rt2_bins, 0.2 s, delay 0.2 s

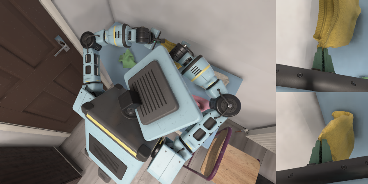R 620 -13 1075, 67 10 -73, -74 9 -67, 3. L 618 152 1078, 68 -11 -73, -73 4 -68, 2. Base. Camera 66 -163 1746, 25 30 -92, 59 -80 -10

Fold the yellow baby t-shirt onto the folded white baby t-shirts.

0 128 128 128 128 128 128 246 128 128 128 128 128 128 247 128 128 128
